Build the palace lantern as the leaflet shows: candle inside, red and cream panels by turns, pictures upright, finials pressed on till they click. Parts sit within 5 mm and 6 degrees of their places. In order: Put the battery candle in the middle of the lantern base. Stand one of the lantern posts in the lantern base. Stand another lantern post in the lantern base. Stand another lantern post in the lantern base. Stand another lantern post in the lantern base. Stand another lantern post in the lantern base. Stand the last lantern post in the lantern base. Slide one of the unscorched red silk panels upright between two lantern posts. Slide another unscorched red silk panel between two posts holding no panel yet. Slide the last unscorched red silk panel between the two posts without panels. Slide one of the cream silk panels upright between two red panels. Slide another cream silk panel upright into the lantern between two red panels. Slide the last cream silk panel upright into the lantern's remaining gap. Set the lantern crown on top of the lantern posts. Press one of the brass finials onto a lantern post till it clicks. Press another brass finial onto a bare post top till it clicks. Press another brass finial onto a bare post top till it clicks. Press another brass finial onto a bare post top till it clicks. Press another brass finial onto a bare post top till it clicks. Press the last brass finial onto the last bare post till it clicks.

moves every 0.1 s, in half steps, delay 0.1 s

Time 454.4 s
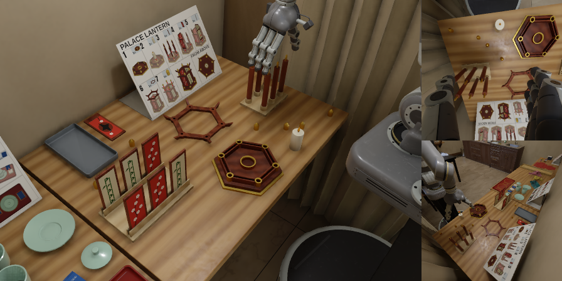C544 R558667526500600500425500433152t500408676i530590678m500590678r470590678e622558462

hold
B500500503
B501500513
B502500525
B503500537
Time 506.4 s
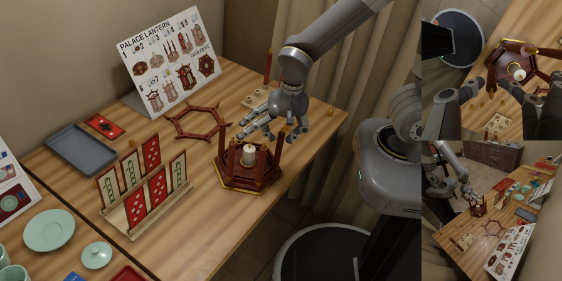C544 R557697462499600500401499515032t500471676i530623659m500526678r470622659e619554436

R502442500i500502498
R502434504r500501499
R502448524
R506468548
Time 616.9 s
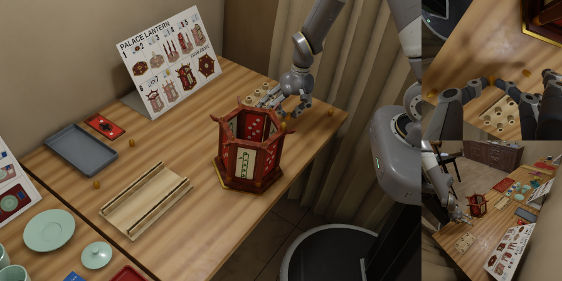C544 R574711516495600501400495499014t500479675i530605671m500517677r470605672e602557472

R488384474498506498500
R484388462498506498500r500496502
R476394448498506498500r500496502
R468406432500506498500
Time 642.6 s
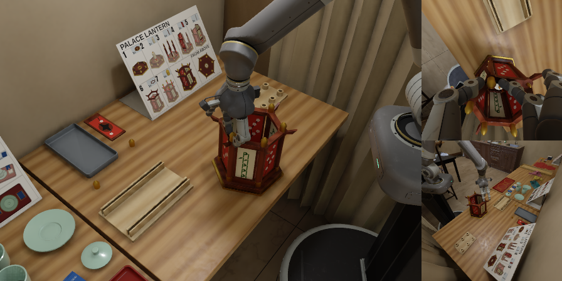C544 R520686450499600503463497593030t500472676i530616664m500525678r470614665e593551436

R500490500i500509493r500511491
R500476500i500507494m500502500
R496462504r500504497
R488456508500502500500
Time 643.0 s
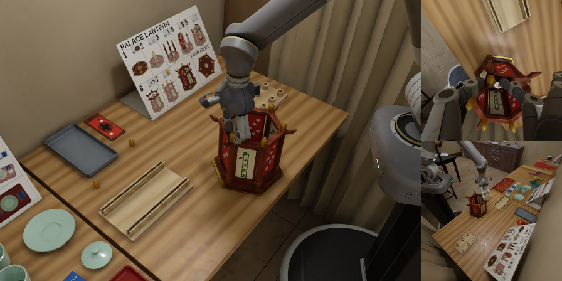C544 R520681451499600503463497593032t500471676i530623658m500527678r470624658e596550435

R462464520498506502500
R432480534498510502500i500501499
R410494546498512504500
R398500550498516506500
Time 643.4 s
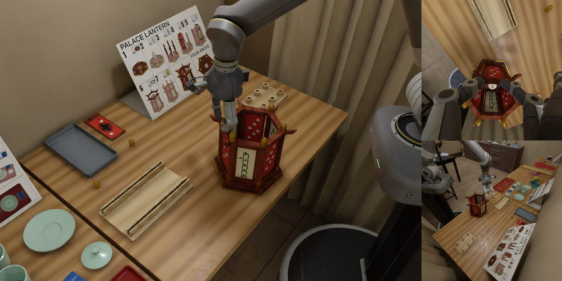C544 R506676457498600502469498595033t500471676i530624657m500527678r470625657e589554438

R394498554498520508500
R392500556500520510500
R392502556500520512500
R394504554500522512500
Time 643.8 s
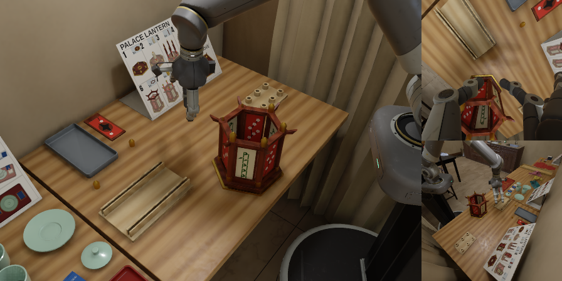C544 R482676470492600502484497599033t500471676i530625657m500527678r470625657e574565443

R394508554500524512500
R394518554500524512500
R396534552502522512500
R402550550502522512500
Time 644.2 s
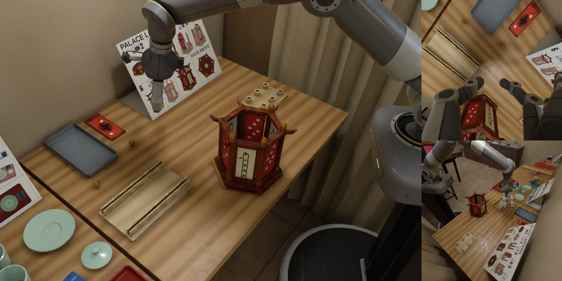C544 R456681483485599504504497600033t500471676i530625657m500527678r470625657e558584448

R412566544502524512500
R424582538502522514500
R438598530504520512500
R452608524504520512500
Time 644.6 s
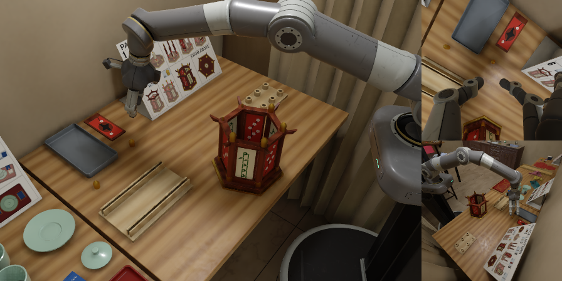C544 R441700490480598508521496598033t500471676i530625657m500527678r470625657e547609453

R466614516504518512500
R478610510502516510500
R488592506502512508500
R494568504502508506500
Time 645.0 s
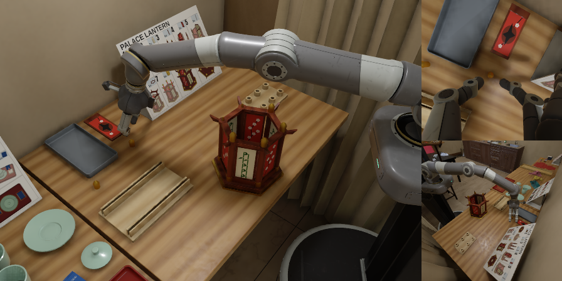C544 R437722493476596512532496595033t500471676i530625657m500527678r470625657e544627454

R496538500
hold
R500502500
hold
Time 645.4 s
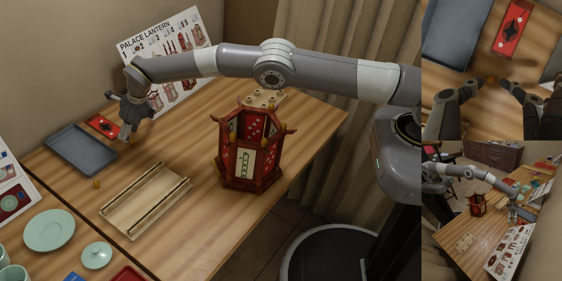C544 R437726493475596512533496594033t500471676i530625657m500527678r470625657e543630454

hold
R500510500
R500526498
R500536500
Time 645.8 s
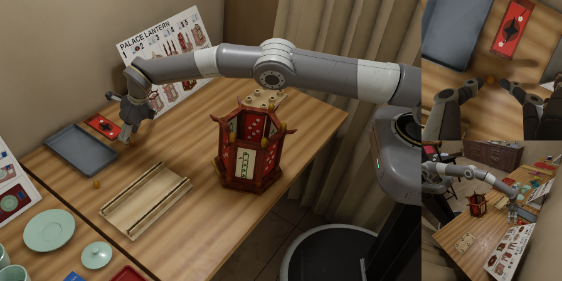C544 R437728492475596512533496594033t500471676i530625657m500527678r470625657e543632454

R500534500t500501500
R500524500t500506500m500495500
hold
R500502500
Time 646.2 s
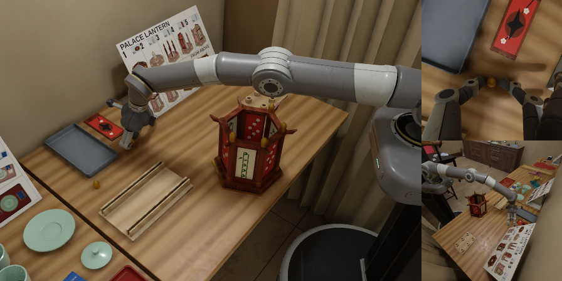C544 R437734492475596512533496594026t500475676i530625657m500524678r470625657e543637454

Rt500506500m500495500
Rt500505500m500495500
Rt500506500
Rt500501500m500499500
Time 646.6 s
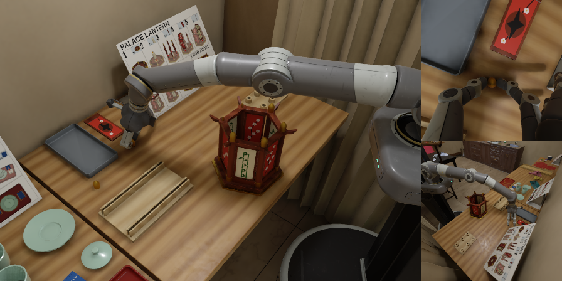C544 R437733492475596512533496594018t500479677i530625657m500521678r470625657e543637454

Rt500510496i500496503m500485494r500496503
Rt500518492i500494505m500471487r500493506
Rt500524488i500492506m500464481r500493506
R500490500i500492506r500492506
R500478500t500524489i500492506m500464482r500492506
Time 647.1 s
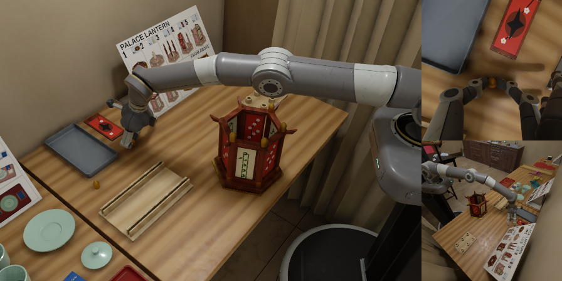C544 R437734493475596512533496594014t500481675i530618662m500519677r470618662e543636454

R502456500i500492505r500492506
R504434500500502500500t500523490i500492505r500492505
R508410498i500492505r500492505
R516394498500504498500i500494504r500492505
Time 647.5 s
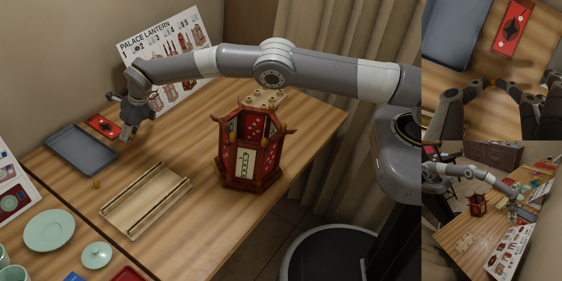C544 R437722492475596513533496594014t500482675i530609668m500519677r470608669e544623453

R526386500500504498500i500494504r500492505
R536390498500504498500i500493504r500492504
R550394498500506498500i500493504e542386486
R564402498500506498500i500493504
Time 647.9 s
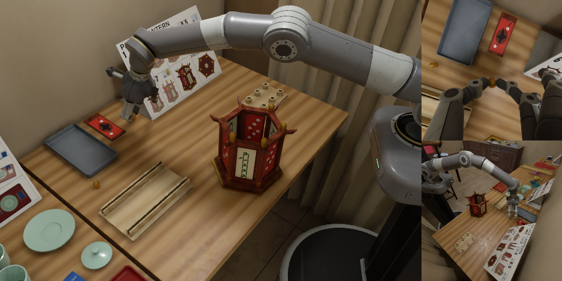C544 R444698492475596513536496593014t500481675i530601673m500519677r470599675e550598449

R580416498500506498500i500495503r500497501
R592430496500506498500
R602448494500504498500
R610464496500506498500
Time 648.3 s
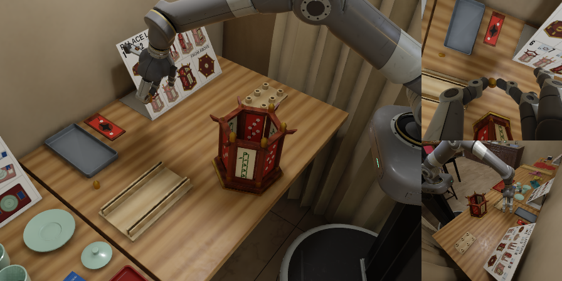C544 R465679491475596515540496591014t500481675i530595676m500519677r470595676e565574445

R616478496
R618490496500506496500
R618498494500506496500
R616500494500506498500
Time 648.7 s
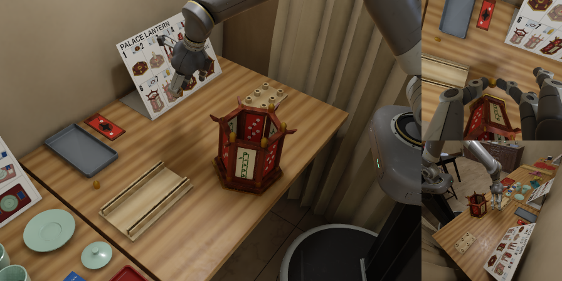C544 R487676490476596516544496590014t500482675i530595676m500519677r470595676e582558441

R618502496500506498500
R618504496
R612506496498504496500
R606508496
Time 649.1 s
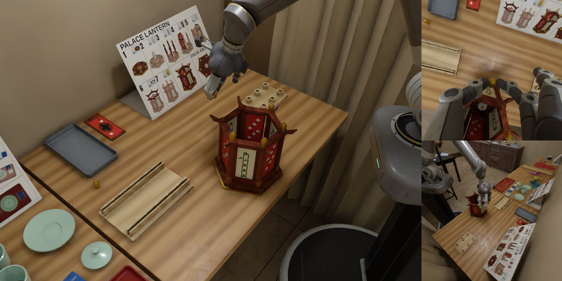C544 R513677489476596517547496588014t500482675i530595676m500519677r470595676e599549439

R584512498500504498500
R556516498
R528514498
hold
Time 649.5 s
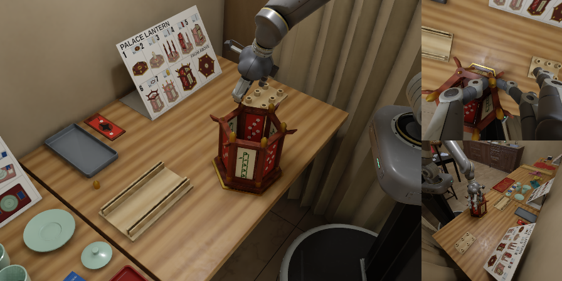C544 R530680488477596517548496587014t500482675i530595676m500519677r470595676e607546438

R502502500
hold
hold
R500502500
R500506500
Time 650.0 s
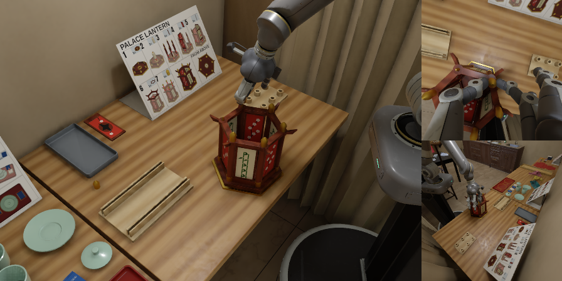C544 R530680488478596517549496587014t500482675i530595676m500519677r470595676e606546438

R500508500500500498500
R498506500
R498506500
R500510500
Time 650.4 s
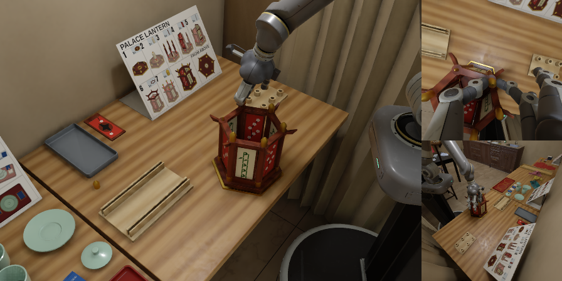C544 R530682488479596517549495587014t500482675i530595676m500519677r470595676e604546438

R502512500
R500510500
R500510500
R500510500
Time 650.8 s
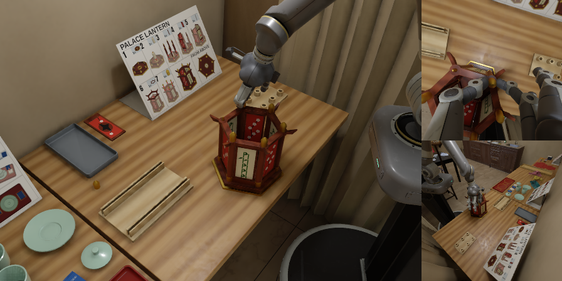C544 R530684488479596517549495587014t500482675i530595676m500519677r470595676e603547439

R500510500
R500512500
R500516500
R502520498
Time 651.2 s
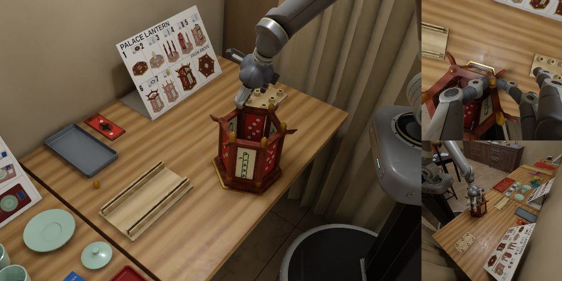C544 R529685488478596517549495587014t500482675i530595676m500519677r470595676e602547439

R502524498
R502526500
R502524500500500498500
R502520500
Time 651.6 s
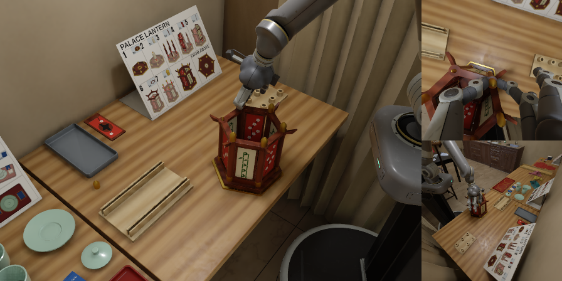C544 R529686488478596517548495587013t500483674i530595676m500519677r470595676e601548439

R502514500
R502512500
R502512500
hold
hold
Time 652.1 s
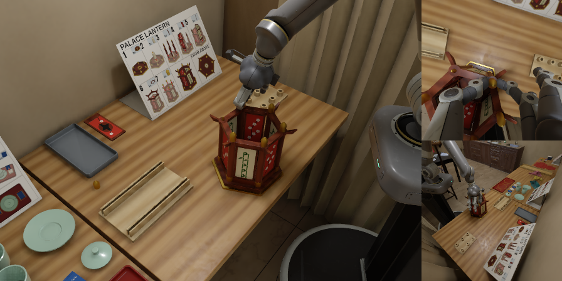C544 R529686488478596518548495587013t500482675i530595676m500519677r470595676e602548439

R502506500
R502502500t500517493m500472488
R500502500t500506498m500490497
R500502500t500499500m500501500
Rt500498500m500502500
Rt500497500m500502500
Rt500496500m500503500
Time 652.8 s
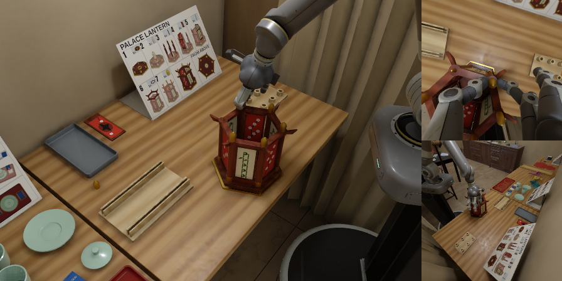C544 R530685488479596517548495587019t500480675i530595676m500522678r470595676e602547439

Rt500493500i500514492m500504500r500514493
Rt500491501i500522487m500503500r500520489
Rt500491501i500523486r500520488
Rt500492501i500516489r500515489
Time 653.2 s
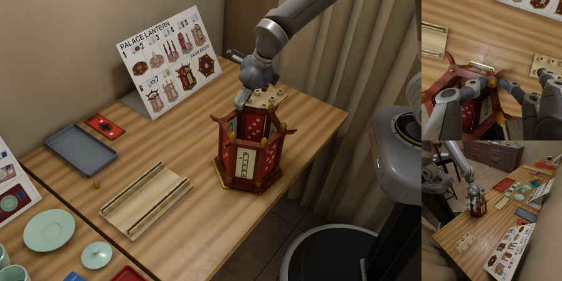C544 R530685488479596517548495587028t500473675i530614666m500525678r470612667e602547439

R500498500t500493501i500509492m500502500r500511491
R500484500t500494501i500505495
R498470500500498500500t500499500i500504496r500505496
R486462496500490498500t500502500
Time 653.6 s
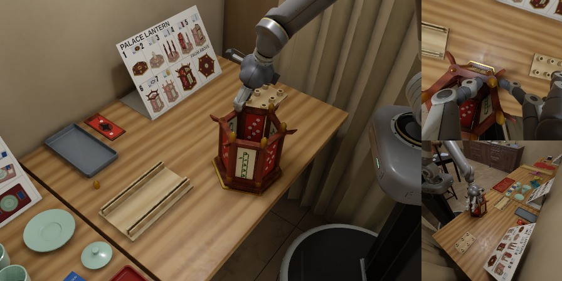C544 R530683488478596517548495587036t500467676i530622659m500527678r470622659e604546438

R470466490498480496500t500503500
R446478482496462492500t500503500
R428488474496446486500
R420494474496438484500
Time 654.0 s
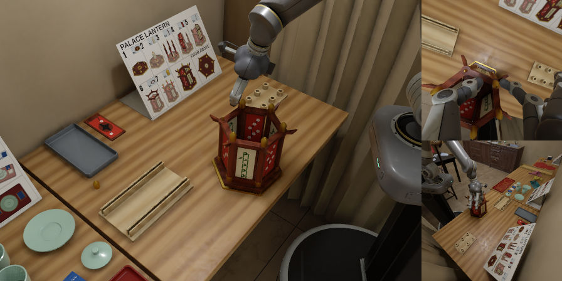C544 R521677484480597511527495596034t500470676i530624657m500527678r470625657e600548440

R424498474498436486500
R432498476500436486500
R436498476502436486500
R436498476504436486500
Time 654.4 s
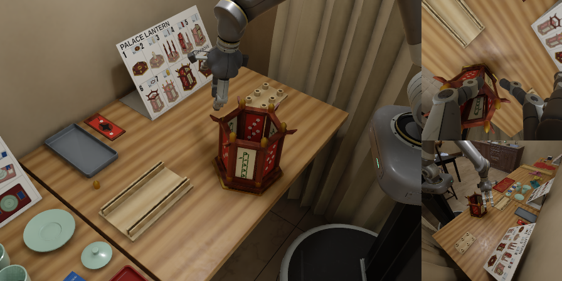C544 R503676478490599502471495596033t500471676i530624657m500527678r470625657e588555444

R438500478506436488500e452536516
R440500478506436488500
R442500478508436488500
R442500476512436490500
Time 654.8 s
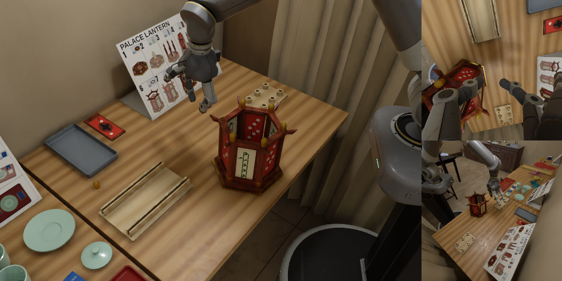C544 R490676473499600505428496570033t500471676i530624657m500527678r470625657e576564446

R444500476512436492500
R446498478512436494500
R446500478514436496500
R446502476516436498500
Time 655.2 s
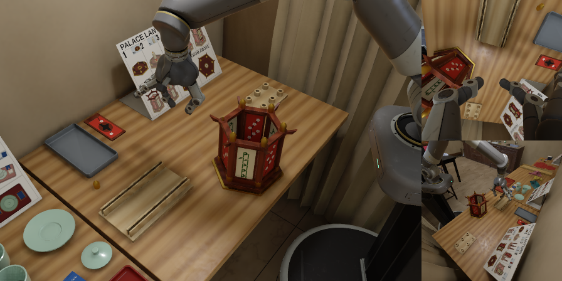C544 R477676468500599514404496526033t500471676i530624657m500527678r470625657e568571444

R444502476516436500500
R444502476514436502500
R446502478514438502500
R444504476516436504500
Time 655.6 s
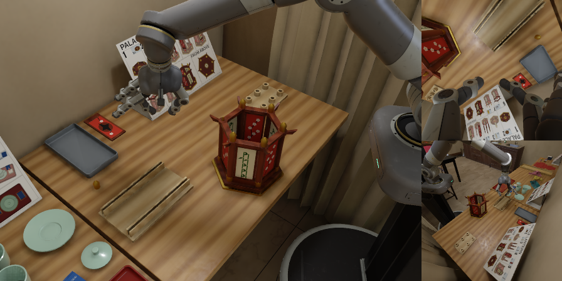C544 R465676463490597523403496476033t500471676i530624657m500527678r470625657e564575442

R442508476514436506500
R440510476512436510500
R440512480512436512500
R438520476510436512500
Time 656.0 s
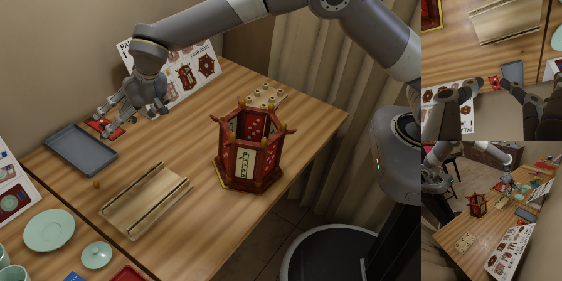C544 R451678458473593524427496432033t500471676i530624657m500527678r470625657e562578442

R432526474510436514500
R426536476508438514500
R422546472504444514500
R418564472502466510500
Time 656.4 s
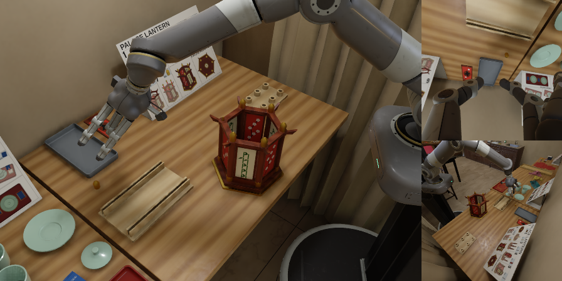C544 R434686451457589513466497406033t500471676i530624657m500527678r470625657e556588448

R422582472
R432600472
R448608480
R466610490
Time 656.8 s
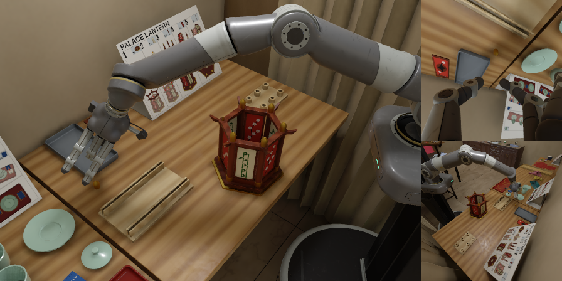C544 R420706446455589511471497404033t500471676i530624657m500527678r470625657e544614443

R478606494
R488584496
R496558500
R500528502
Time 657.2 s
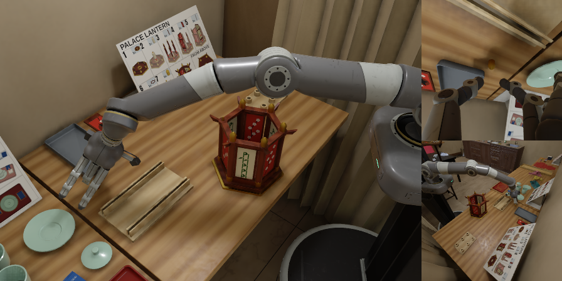C544 R416725445455588511471497404033t500471676i530624657m500527678r470625657e541631441

hold
hold
hold
R500516500
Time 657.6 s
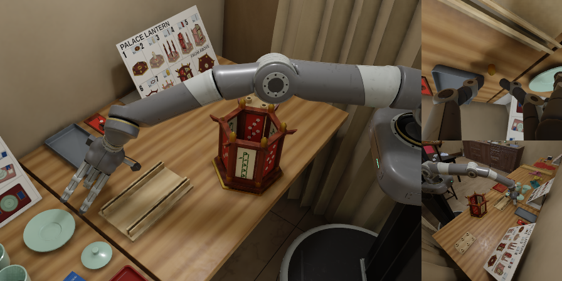C544 R416726445454588511471497404033t500471676i530624657m500527678r470625657e541631441

R500532498
R502538498
R500530500t500504500m500496500
R500516500t500505500m500495500
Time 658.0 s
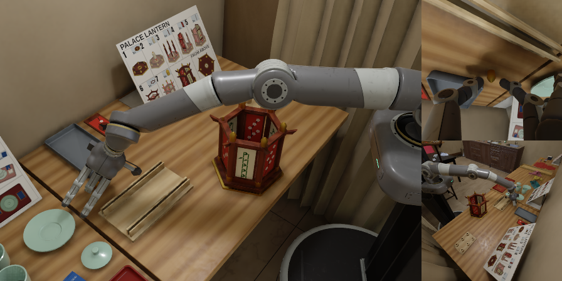C544 R417732445454588511470497405033t500471676i530624657m500527678r470625657e541637440

Rt500505500
R500500500t500505500m500495500
Rt500505500m500495500
Rt500505500m500495500
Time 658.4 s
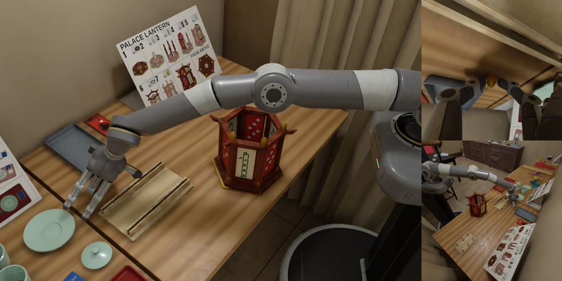C544 R417734445454588511471496405020t500477676i530624657m500521678r470625657e541638440

Rt500505500m500495500
Rt500504498i500499501m500493497r500499501
Rt500513495i500495504m500479491r500496504
Rt500521490i500493506m500467483r500493506
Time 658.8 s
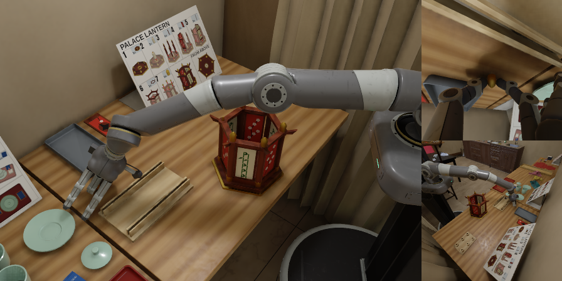C544 R417734445454588511471496405017t500479676i530624657m500519678r470624657e541638440

R500496500t500523489i500492506m500465481r500491507
R500484500t500524489i500492506m500465482r500490507
R500468500i500492506r500493505
R502444502i500492505
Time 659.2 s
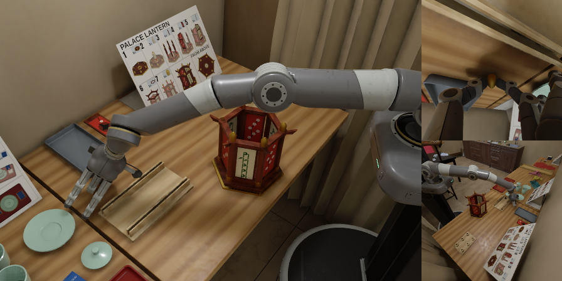C544 R416732445454588511471496404014t500480675i530615664m500518677r470609669e541635440

R506420502498502500500t500523490i500492505r500501499
R514398504498504500500i500492505
R524386506500504498500i500492505e524394516
R536384510500504498500i500492504r500504498e532388518
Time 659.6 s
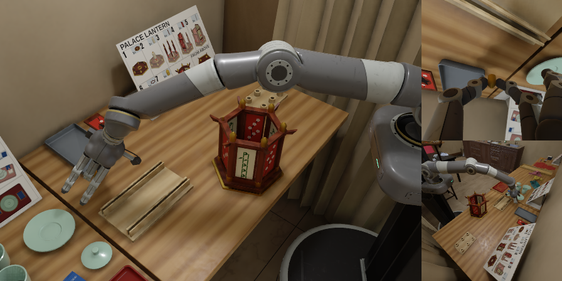C544 R419709446454588511469496405014t500480675i530604671m500518677r470603673e544614443

R548388514500506498500i500491504e542384518
R566398518500506498500
R580410522500506498500
R594428526500506498500i500498502r500499500
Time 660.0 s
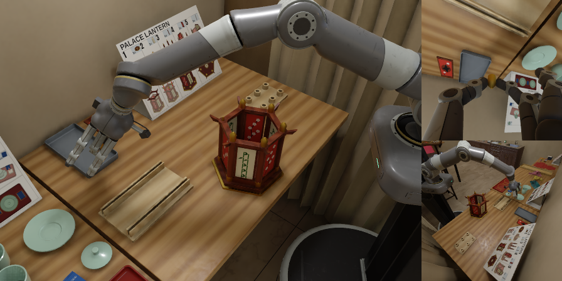C544 R433687449454588513465496406014t500480675i530596675m500518677r470608671e556587447

R602442528500506498500
R612460532500506496500i500499501r500498501
R616474532500506496500r500495503
R618488534500506498500
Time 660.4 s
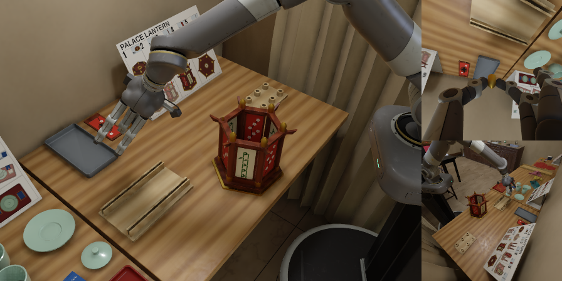C544 R454678455455588515462496408014t500480675i530595676m500518677r470606671e574566448

R618496532500506498500
R620500532498506496500
R620502534498506496500
R620504534500504498500
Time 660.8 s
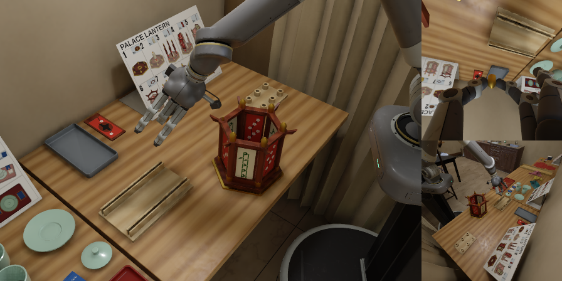C544 R483676463455588517457495410014t500480675i530595676m500518677r470601674e591554447

R618506532500504498500
R614508530500504498500
R604510530500504498500
R576514522
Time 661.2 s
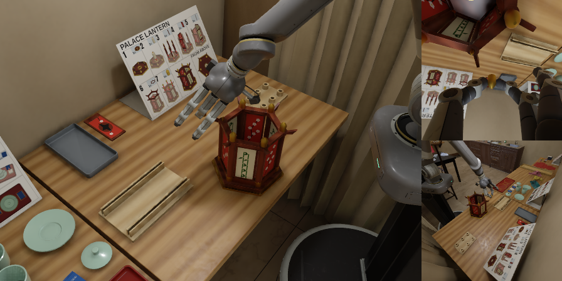C544 R509678470456588518455495411014t500480675i530595676m500518677r470601674e607546445

R546518512
R520514506
hold
R502500500500502498500
